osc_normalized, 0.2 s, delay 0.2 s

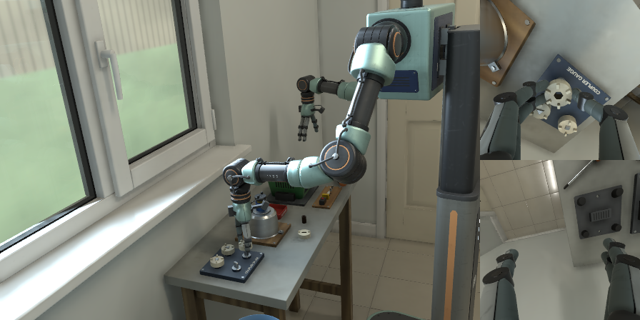R 599 -367 164, 0 0 -100, 0 100 0, 126, tips 0 -75 146, 12 74 147, -12 74 147. L 406 456 62, 0 0 -100, -71 71 0, 33, tips 0 24 144, 12 -24 146, -12 -26 146. Base. Camera -321 1400 745, 57 -75 -33, -81 -57 -10

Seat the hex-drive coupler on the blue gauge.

[0.000, 0.000, 0.000, 0.000, 0.000, 0.000, -1.00, 0.000, 0.000, 0.000, 0.000, 0.000, 0.000, 0.000, 0.000, 0.000, -0.008, 0.008, -0.010, 0.002, -0.006, 0.007, 0.72, 0.000, 0.000, 0.000, 0.000, 0.000, 0.000, 0.000, 0.000, 0.000, 0.000, 0.000, 0.000]
